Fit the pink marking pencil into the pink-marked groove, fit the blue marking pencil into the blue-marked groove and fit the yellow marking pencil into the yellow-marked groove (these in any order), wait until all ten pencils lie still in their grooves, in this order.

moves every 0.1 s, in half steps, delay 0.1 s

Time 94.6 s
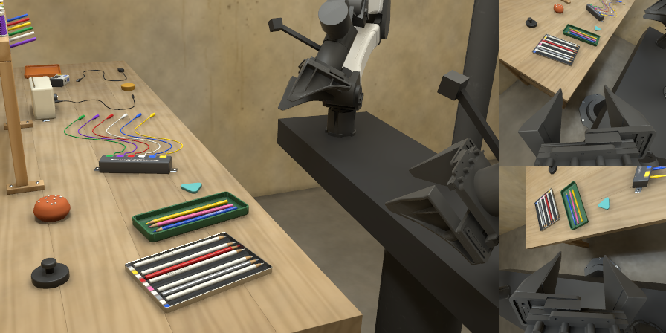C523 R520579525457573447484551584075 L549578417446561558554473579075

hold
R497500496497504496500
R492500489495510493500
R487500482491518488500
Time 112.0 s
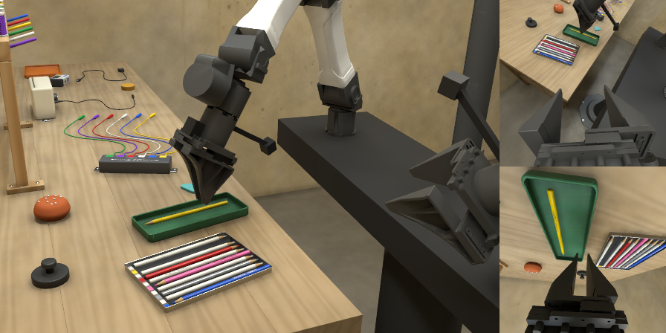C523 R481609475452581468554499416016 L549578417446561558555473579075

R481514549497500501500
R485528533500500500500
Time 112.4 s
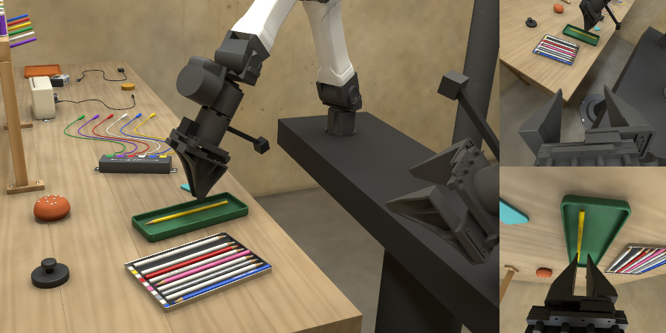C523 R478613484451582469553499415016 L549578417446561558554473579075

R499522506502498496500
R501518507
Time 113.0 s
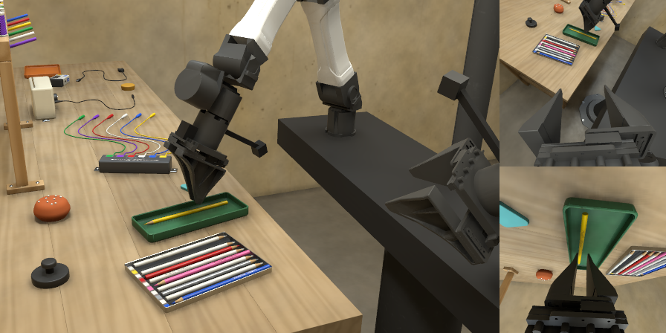C523 R477615484452582469554499416016 L549578417446561558555473579075

R496538516504502500500
R498536512
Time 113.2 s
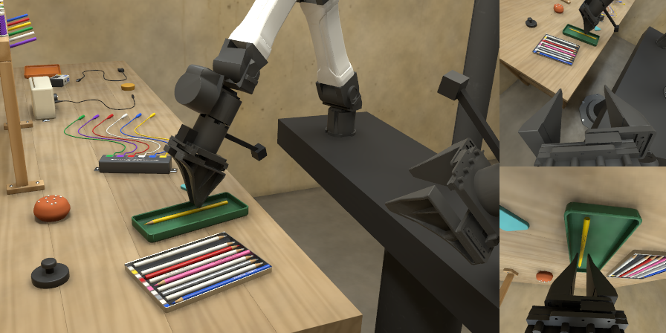C523 R477617485451582469553500415016 L549578417446561558555473579075

R498530508
R499524506
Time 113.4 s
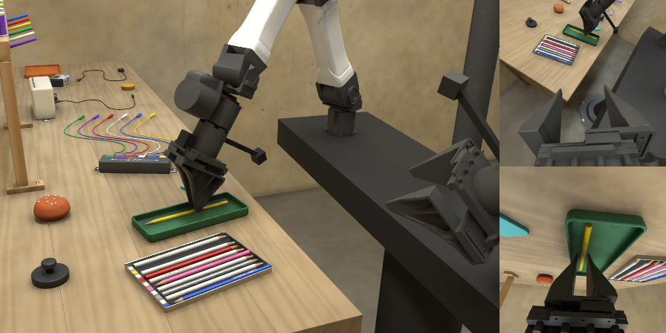C523 R477619485451582470553500415016 L549578417446561558555473579075

R499520506
R500520509
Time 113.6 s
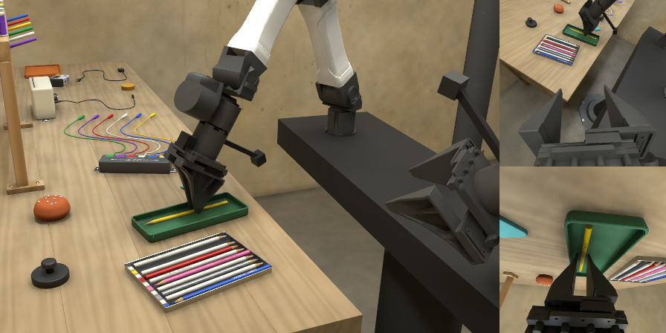C523 R477620485451581469553500415016 L549578417446561558554473579075

hold
R501520510505500498491
hold
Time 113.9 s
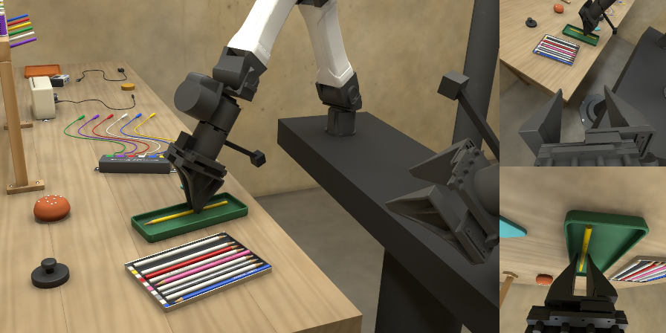C523 R477620485451581469553500415016 L549578417446561558555473579075

hold
hold
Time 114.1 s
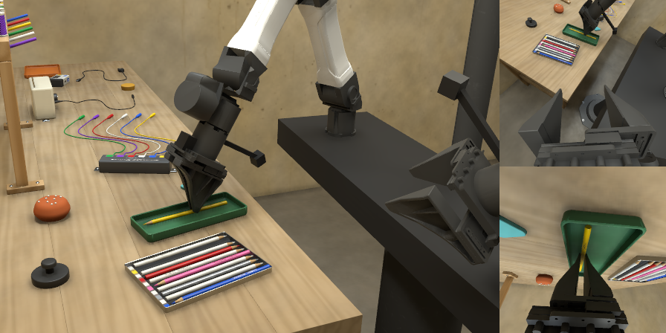C523 R477620485451581469553500415007 L549578417446561558554473579075

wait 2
R495488504502500501500
R492456498498500504500
R497430485
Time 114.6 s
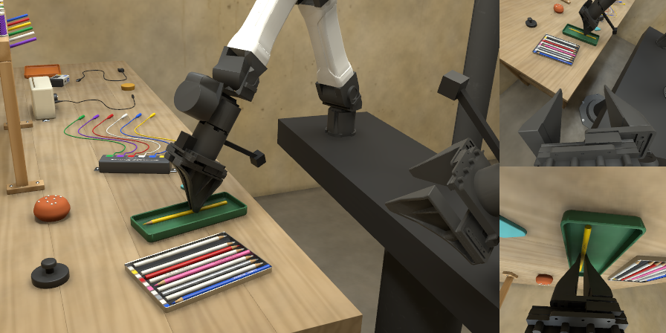C523 R477619485450581469553500415007 L549578417446561558555473579075

R499416463495500504500
R499438431495500504500
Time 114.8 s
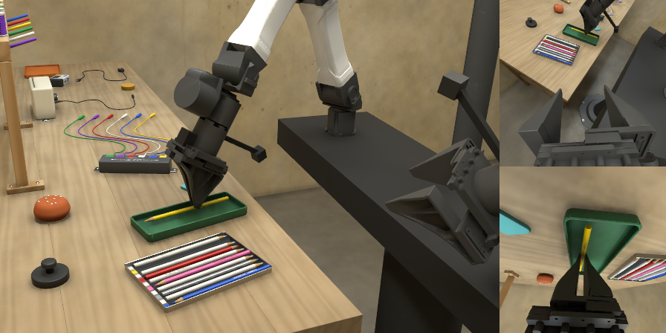C523 R478616485452582470554501416007 L549578417446561558554473579075

R502474403497498501500
R503502386500496500500
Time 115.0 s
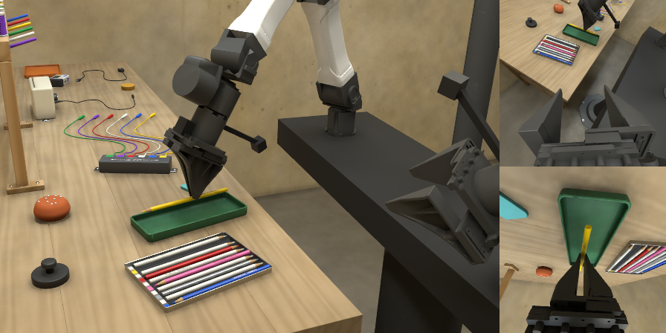C523 R477610480451582469553500415007 L549578417446561558555473579075

R505518389503496499500
R510522401504496497500
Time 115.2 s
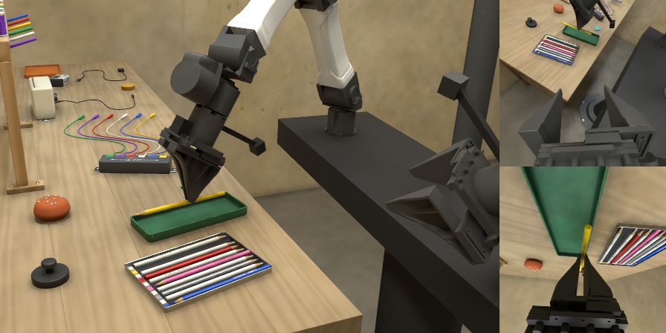C523 R477608468451580467555499416007 L549578417446561558555473579075

R514524412
R514530428503498499500
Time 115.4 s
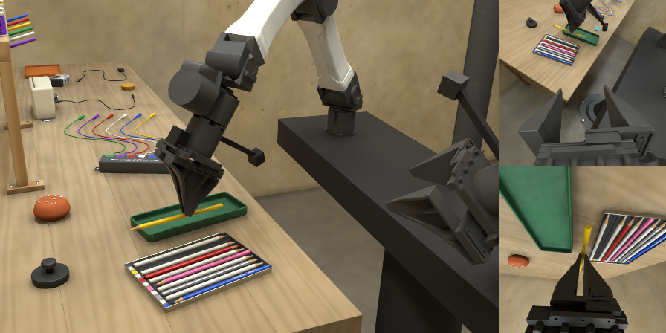C523 R477609460451580466556499417007 L549578417446561558554473579075

R514538449500498500500
R515546481503500499500
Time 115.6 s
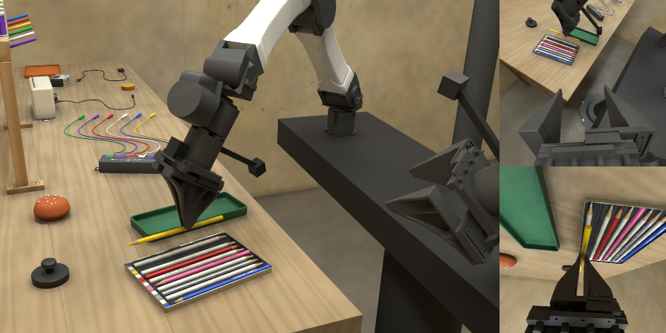C523 R478611450451580465557499418007 L549578417446561558554473579075

R514546499503502499500
R510532503503502499500
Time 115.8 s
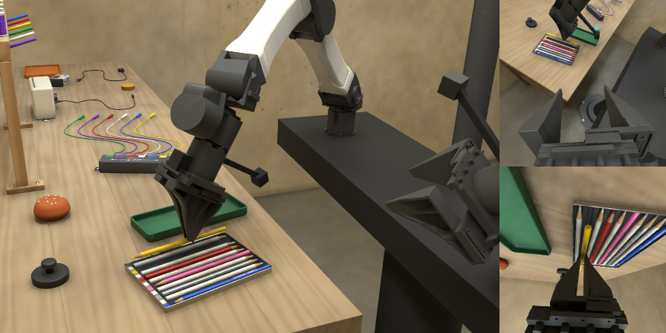C523 R480615448452581466558499418007 L549578417446561558554473579075

R509524505
hold
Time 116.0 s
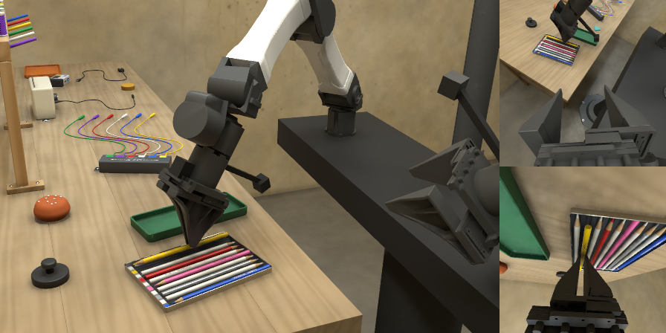C523 R480617448452581466557499418007 L549578417446561558555473579075

R505518503
R506514501
R506500497498500499500
R507488495494500499500
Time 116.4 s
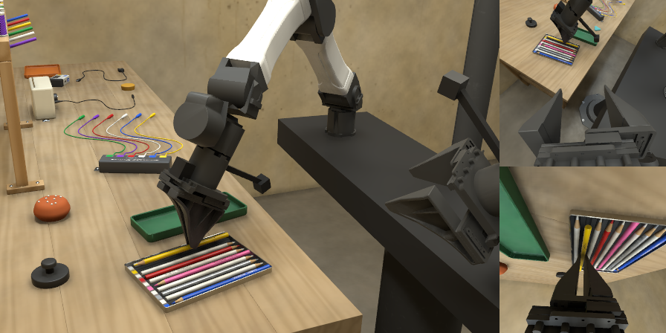C523 R480617448452581466557499418007 L549578417446561558554473579075

R509490496493500501500
R511492497495500502500
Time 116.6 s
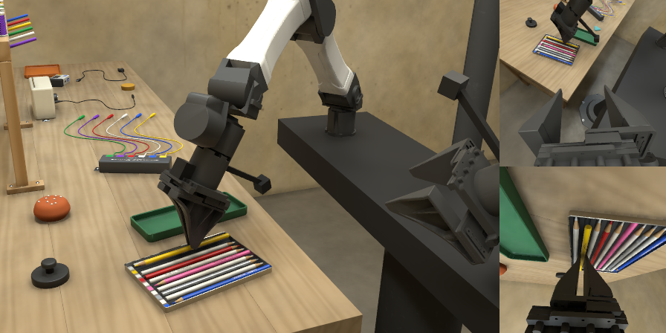C523 R481617448453581465557498418007 L549578417446561558554473579075

R506486497
R504482493
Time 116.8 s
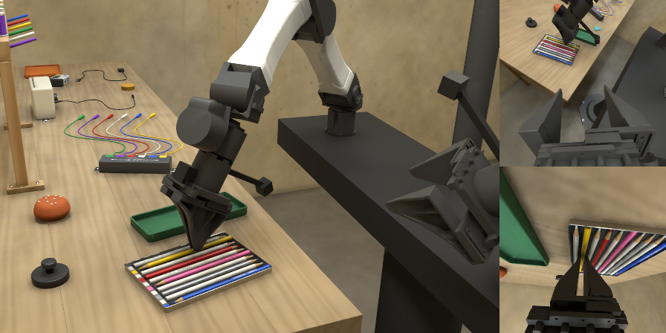C523 R481619449453581466557499418007 L549578417446561558555473579075

R506484494
R507484495
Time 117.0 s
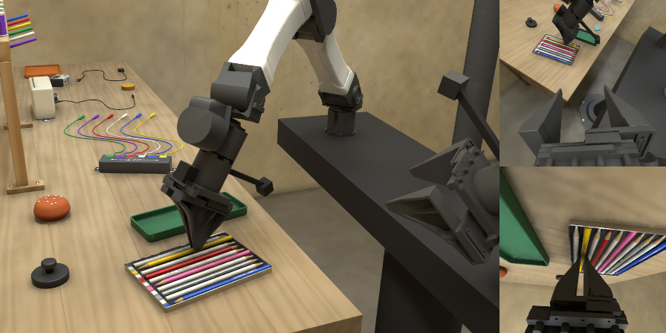C523 R482619449453581465557499418007 L549578417446561558554473579075

hold
R505484496
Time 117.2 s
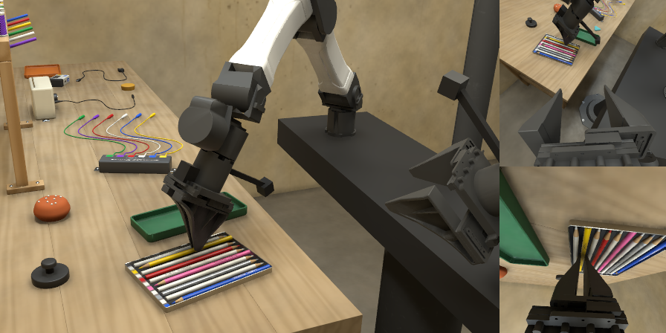C523 R482618449452581465557498418007 L549578417446561558555473579075

hold
hold
R504484493496502503503
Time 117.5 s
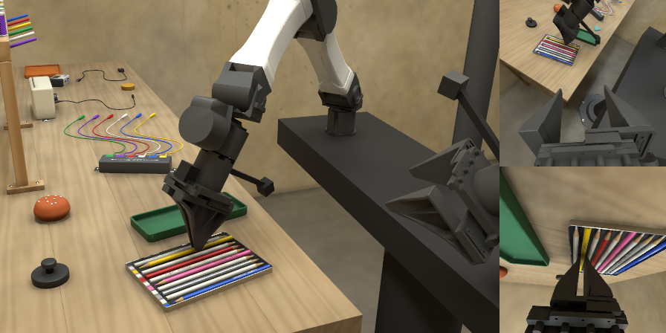C523 R482618449452581465557498418007 L549578417446561558554473579075

hold
hold
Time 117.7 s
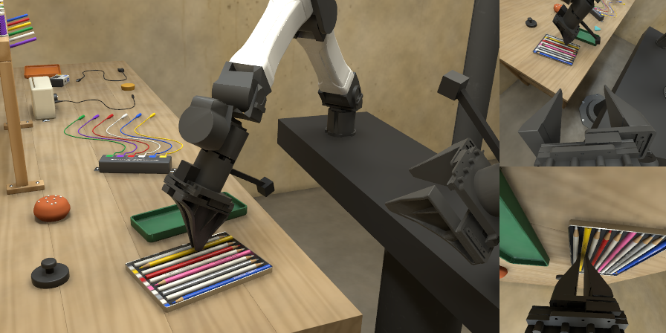C523 R482619449452581465557498418009 L549578417446561558555473579075

hold
R501470494
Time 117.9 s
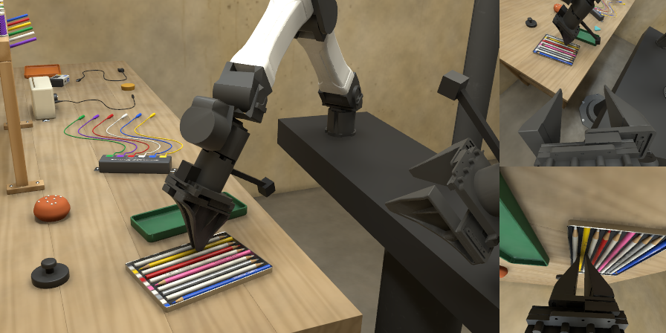C523 R482619449452581465557499418009 L549578417446561558555473579075

R501454494
R504432497497500501500
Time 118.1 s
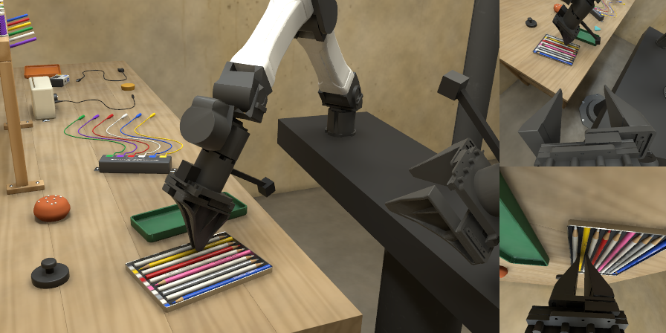C523 R482618449452581465557499418009 L549578417446561558554473579075

R508412502496500503513
R521406525496500503500
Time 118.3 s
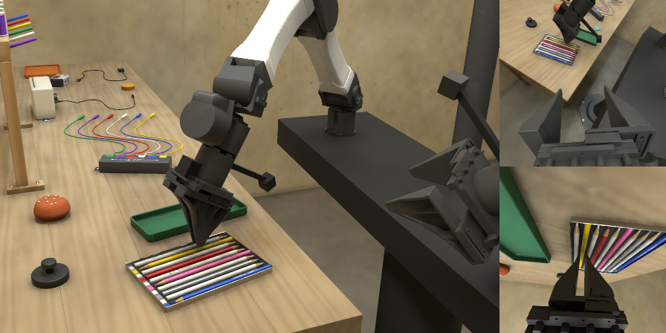C523 R483615450453581466557499418009 L549578417446561558555473579075

R535412553497502501514
R548424576
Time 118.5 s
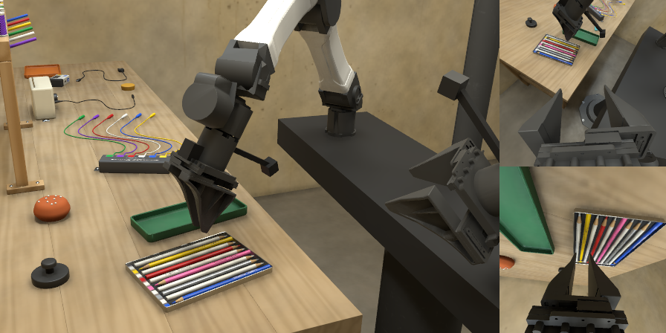C523 R484608452452581466557499418022 L549578417446561558554473579075

R552440585500502500513
R550454584
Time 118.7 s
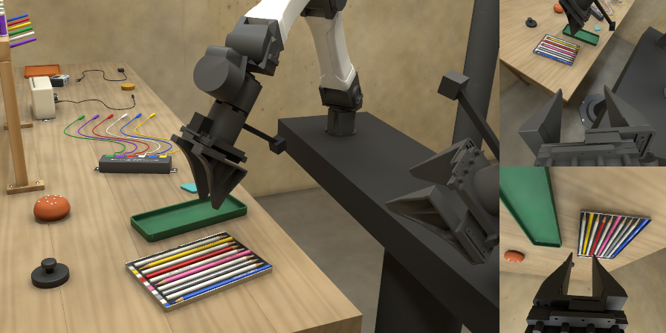C523 R488600458452580465557498418036 L549578417446561558554473579075

R547462578503500499513
R540466565
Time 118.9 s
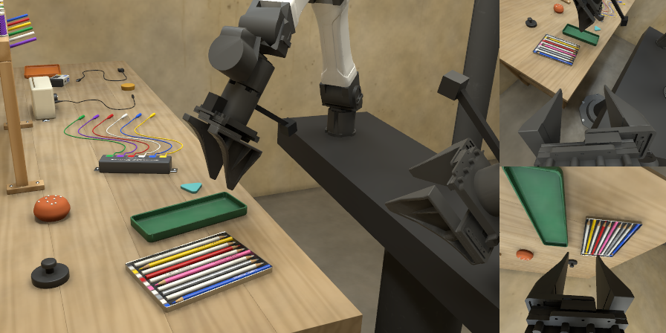C523 R492595466452580465557498418049 L549578417446561558555473579075

R535468553502502501513
R527474542
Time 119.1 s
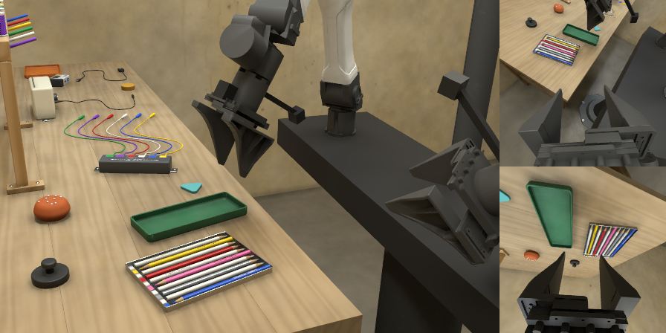C523 R496592472452581465557498418062 L549578417446561558555473579075

R520480531
R512490520
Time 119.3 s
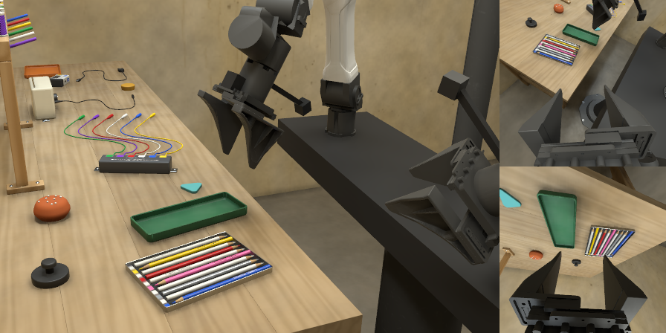C523 R498590475452581466557499418075 L549578417446561558554473579075

hold
R507498508
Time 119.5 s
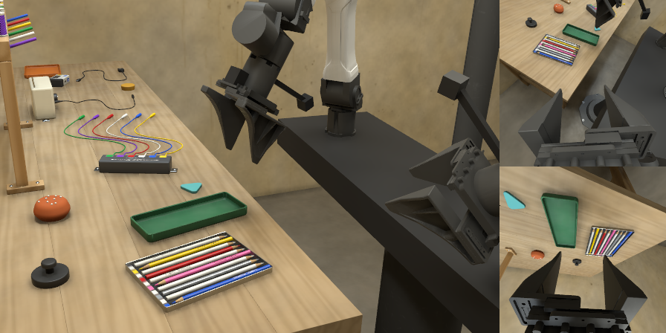C523 R499589477452581466557499418075 L549578417446561558554473579075

R507496508
hold
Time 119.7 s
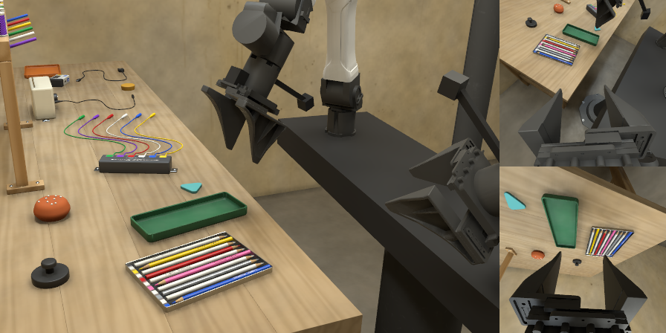C523 R499589477452581466557499418075 L549578417446561558555473579075

hold
hold
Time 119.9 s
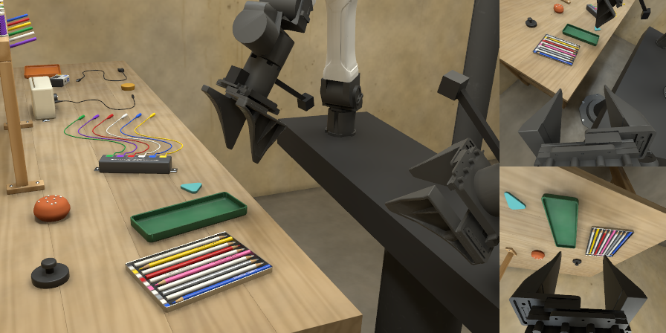C523 R499589477452581466557499418075 L549578417446561558554473579075

hold
hold
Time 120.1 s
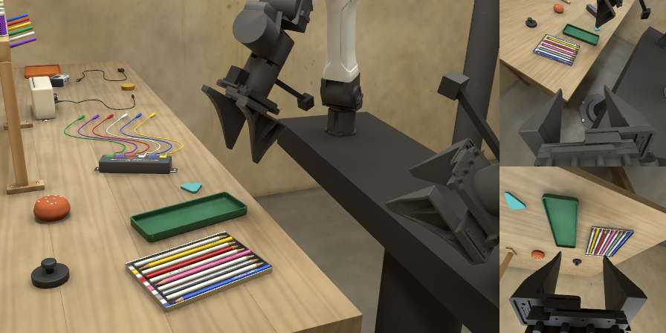C523 R499589477452581466557499418075 L549578417446561558554473579075

hold
hold
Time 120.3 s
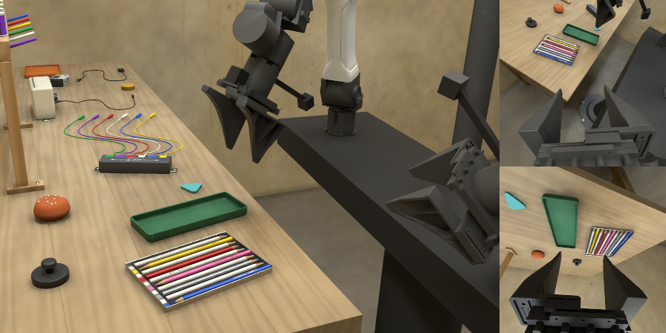C523 R499589477452581466557499418075 L549578417446561558554473579075

hold
hold
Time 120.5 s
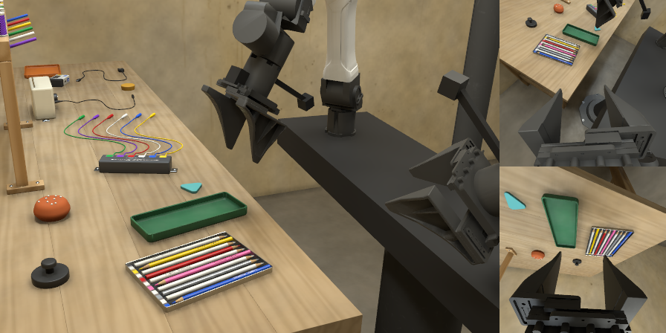C523 R499589477452581466557499418075 L549578417446561558554473579075

hold
hold
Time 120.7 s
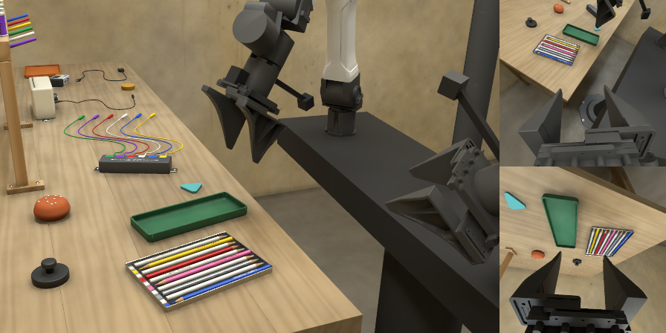C523 R499589477452581466557499418075 L549578417446561558554473579075

hold
hold
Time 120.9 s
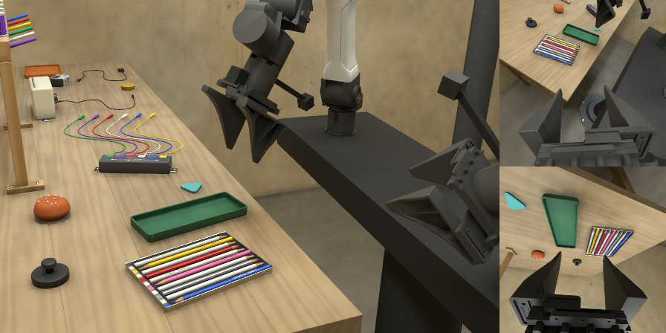C523 R499589477452581466557499418075 L549578417446561558554473579075

hold
hold
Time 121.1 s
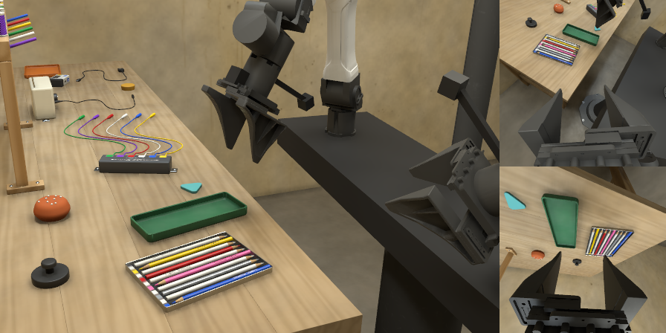C523 R499589477452581466557499418075 L549578417446561558554473579075

hold
hold
